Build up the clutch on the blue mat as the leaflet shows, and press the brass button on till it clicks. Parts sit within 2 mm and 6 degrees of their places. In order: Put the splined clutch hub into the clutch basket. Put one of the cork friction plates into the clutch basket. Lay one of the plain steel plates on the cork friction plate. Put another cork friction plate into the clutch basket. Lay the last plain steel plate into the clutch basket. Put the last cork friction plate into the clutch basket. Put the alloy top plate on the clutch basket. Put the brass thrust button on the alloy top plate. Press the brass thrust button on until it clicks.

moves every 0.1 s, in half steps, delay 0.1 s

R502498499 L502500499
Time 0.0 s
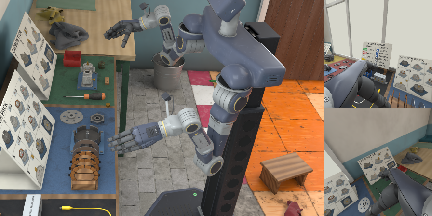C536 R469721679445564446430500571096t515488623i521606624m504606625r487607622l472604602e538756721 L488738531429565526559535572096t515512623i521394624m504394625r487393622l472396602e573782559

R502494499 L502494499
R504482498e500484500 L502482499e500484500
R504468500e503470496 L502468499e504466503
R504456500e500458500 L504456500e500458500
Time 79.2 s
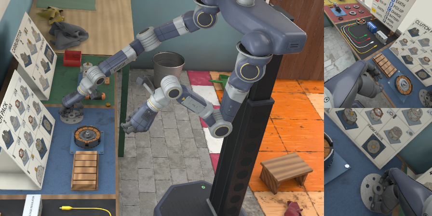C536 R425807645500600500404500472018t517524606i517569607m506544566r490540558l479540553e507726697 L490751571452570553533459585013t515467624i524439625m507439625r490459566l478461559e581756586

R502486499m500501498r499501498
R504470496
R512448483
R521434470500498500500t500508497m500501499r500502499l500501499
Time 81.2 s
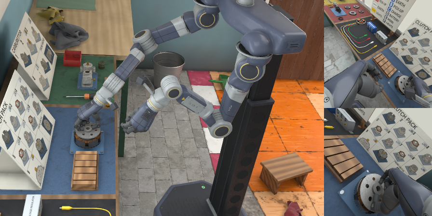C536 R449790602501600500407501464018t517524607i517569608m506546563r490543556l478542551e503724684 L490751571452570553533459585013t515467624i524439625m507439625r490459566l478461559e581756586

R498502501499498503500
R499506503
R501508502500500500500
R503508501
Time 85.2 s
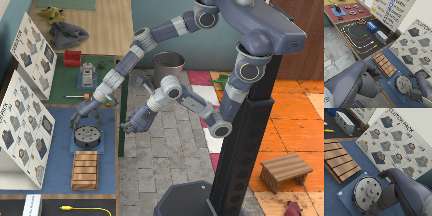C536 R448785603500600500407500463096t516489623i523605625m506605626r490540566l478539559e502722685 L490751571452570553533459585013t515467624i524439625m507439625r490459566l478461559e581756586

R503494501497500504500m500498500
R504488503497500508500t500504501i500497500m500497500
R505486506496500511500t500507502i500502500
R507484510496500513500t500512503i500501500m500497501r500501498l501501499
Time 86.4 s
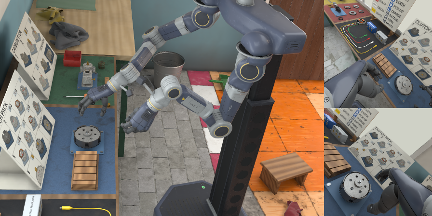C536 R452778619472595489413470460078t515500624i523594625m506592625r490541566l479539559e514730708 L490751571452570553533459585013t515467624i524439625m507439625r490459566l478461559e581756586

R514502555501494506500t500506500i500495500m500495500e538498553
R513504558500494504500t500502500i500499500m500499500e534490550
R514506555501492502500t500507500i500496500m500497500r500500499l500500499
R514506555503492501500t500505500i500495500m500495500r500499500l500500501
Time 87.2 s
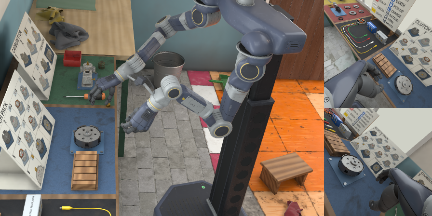C536 R457781644470595489419468450056t515511624i523582625m506582625r490540566l479539560e529724730 L490751571452570553533459585013t515467624i524439625m507439625r490459566l478461559e581756586

R513512552504494491500t500504500i500495500m500495500
R511514553506492490500t500504500i500495500m500495500
R511518553507492487500t500504500i500495500m500495500e476430523
R512518550508494485500t500504500i500495500m500495500
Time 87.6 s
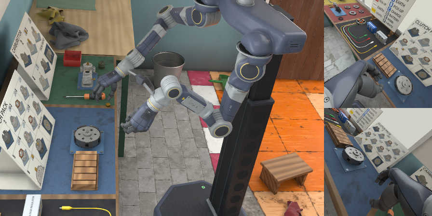C536 R460785656477597491420475445045t515516624i523576625m506576625r490540566l479539560e530715737 L490751571452570553533459585013t515467624i524439625m507439625r490459566l478461559e581755586

R512520546507496483500t500504500i500495500m500495500
R510522542507498483500t500504500i500495500m500495500
R508522534509498482500t500504500i500496500
R505522529506500481500t500504500
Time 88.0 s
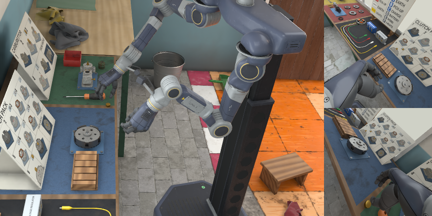C536 R462790666489599496419489442035t515520624i523570625m506570625r490540566l479539560e524700740 L490751571452570553533459585013t515467624i524439625m507439625r490459566l478461559e581756586

R504520522506500486500t500504500
R504520518505500488500t500504499i500498499m500498499r500500499l500500499
R505520511t500502500i501500500m501500500r499500500
R504518507t500503500i500498500m500498500r500500499
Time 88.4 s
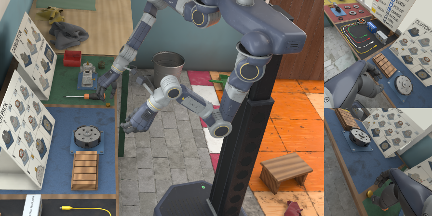C536 R463795671500600500419500441028t516525624i523568625m506568625r490540566l479539560e515690735 L490751571452570553533459585013t515467624i524439625m507439625r490459566l478461559e581756586

R505510502t500507499i500497500m500496499r500500498l500501498
Rt499500500i500501500m500501500r500500501l501500500
Ri500502500r500500501l500500501
Rm500503501
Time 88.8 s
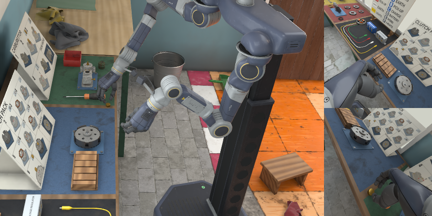C536 R463797672500600500419500441023t515528624i524567625m506566625r490540565l479539559e515692734 L490751571452570553533459585013t515467624i524439625m507439625r490459566l478461559e581756586

hold
hold
hold
R501498497
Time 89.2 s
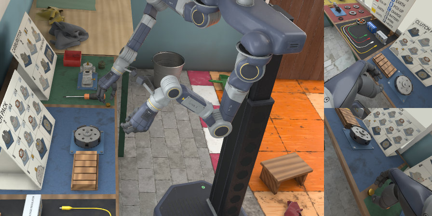C536 R463797672500600500419500441028t515526624i524568625m506568625r490540566l478539560e515692734 L490751571452570553533459585013t515467624i524439625m507439625r490459566l478461559e581756586

hold
hold
hold
R506510499
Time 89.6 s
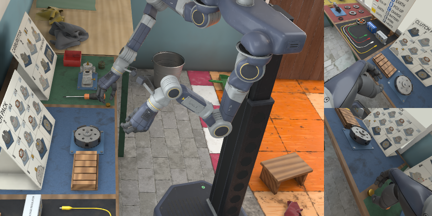C536 R463797672500600500419500441028t515526624i524568625m506568625r490540566l478539560e515692734 L490751571452570553533459585013t515467624i524439625m507439625r490459566l478461559e581756586

R509522500
R507526501
R504524500
R504516498
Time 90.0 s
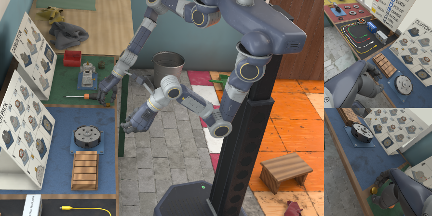C536 R464802672500600500419500441028t515526624i524568625m506568625r490540566l478539560e516696734 L490751571452570553533459585013t515467624i524439625m507439625r490459566l478461559e581756586

hold
hold
Rt500504500i500497500m500496500
Rt500505500i500496500m500495500
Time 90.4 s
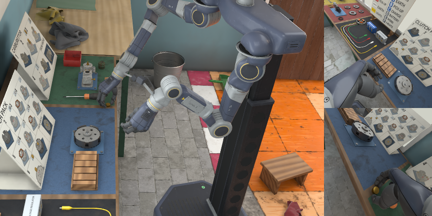C536 R464803672500600500419500441028t515526624i524568625m506568625r490540566l478539560e516698734 L490751571452570553533459585013t515467624i524439625m507439625r490459566l478461559e581756586

Rm500495500
Rt500504500i500496500m500495500
Rt500504500i500496500m500495500
Rt500499500i500496500m500497500
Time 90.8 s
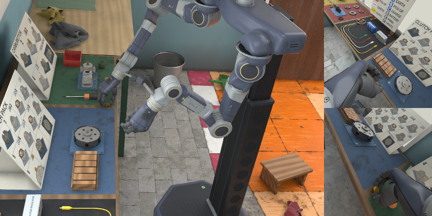C536 R464803672500600500419500441018t515530624i524564625m506563626r490540566l478539560e516698734 L490751571452570553533459585013t515467624i524439625m507439625r490459566l478461559e581756586

Rt500501500i500501500
Rt501509498i499497499m500496498r500500499l501500499
Rt502518494i499494498m499493496r500500497l501500497
Rt502523492i499490497m499490495
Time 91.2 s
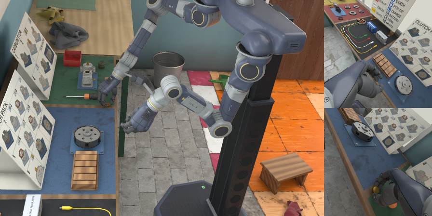C536 R464803672500600500419500441016t515531625i523563625m506561626r490540566l479539559e516698734 L490751571452570553533459585013t515467624i524439625m507439625r490459566l478461559e581756586

Rt502521493r500500497
Ri498489497m500489496r500500497l501500497
hold
Rm500490496r500500497
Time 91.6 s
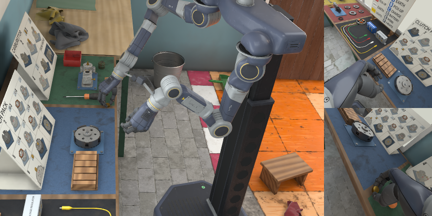C536 R464803672500600500419500441013t515533624i524562625m506560625r490540562l479539556e516698734 L490751571452570553533459585013t515467624i524439625m507439625r490459566l478461559e581756586

Rr500500497l500500498
R502496499
R502484499r500501497l500501498
R502470495
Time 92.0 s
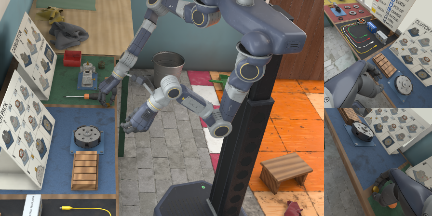C536 R464803672500600500419500441013t515533624i524562625m506560625r491540559l479539553e516698734 L490751571452570553533459585013t515467624i524439625m507439625r490459566l478461559e581756586

R498454479
R494444461r499501499l500501499
R489446438
R485452420e451468451
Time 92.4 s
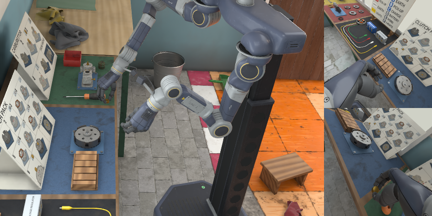C536 R463793666500600500419500442013t515533624i524562625m506560625r490541557l479541552e514691733 L490751571452570553533459585013t515467624i524439625m507439625r490459566l478461559e581756586

R482458411i498489496r500501499l500501499
R481464409
R481470409
R480472407
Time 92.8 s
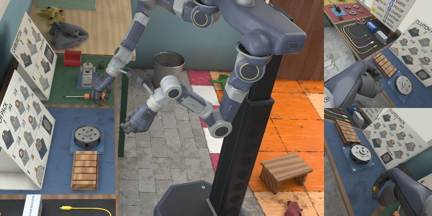C536 R458784646500600500419500441013t515533624i524562625m506560625r490542556l478542551e503685722 L490752571452570553533459585013t515467624i524439625m507439625r490459566l478461559e581756586

R481478404e458490416
R481482404
R481488404
R481494404
